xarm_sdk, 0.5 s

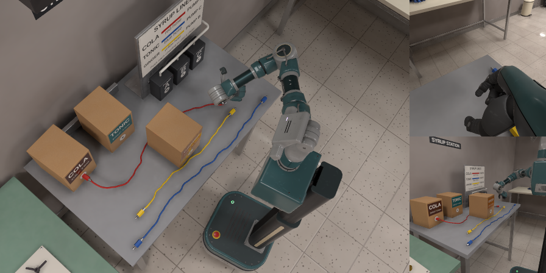R 383 -403 99, 32 -54 -78, -88 -47 -3, 24, tips 15 20 124, 15 74 126, 7 44 74, -10 40 66, -21 39 60. Base. Camera 191 577 1665, 11 -40 -91, -88 -46 9
arm.set_servo_cartesian([383.1, -403.2, 99.3, -177.5, -38.7, -63.5])
arm.set_gripper_position(214)
arm.move_thumb(15.0, 19.9, 124.2)
arm.move_index(14.9, 74.2, 125.6)
arm.move_middle(6.6, 43.9, 74.3)
arm.move_ring(-9.7, 40.0, 66.0)
arm.move_little(-21.5, 38.8, 59.9)
base.move(0.0, 0.0, 0.0)

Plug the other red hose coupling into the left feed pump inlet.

arm.set_servo_cartesian([380.4, -390.9, 92.8, -176.1, -38.5, -86.3])
arm.set_gripper_position(213)
arm.move_thumb(14.6, 19.5, 124.2)
arm.move_index(14.9, 74.0, 125.6)
arm.move_middle(6.1, 43.9, 74.3)
arm.move_ring(-10.2, 40.0, 66.1)
arm.move_little(-21.2, 39.3, 59.8)
